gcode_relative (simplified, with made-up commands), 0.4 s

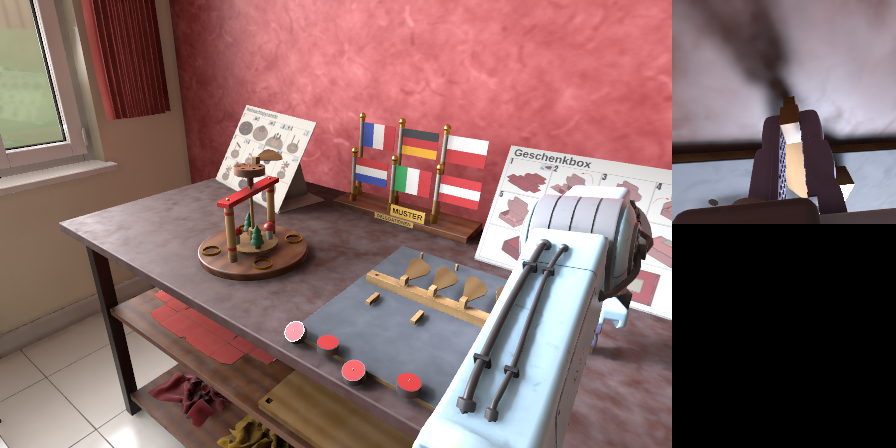R 731 -33 30, -16 -6 -99, -93 -33 17, 11. Base. Camera -22 -23 500, 73 54 -41, 61 -80 3

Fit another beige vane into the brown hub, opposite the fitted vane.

G91 G1 X-12.0 Y23.9 Z36.5 A0.3 B-0.7 C6.7 S0.0
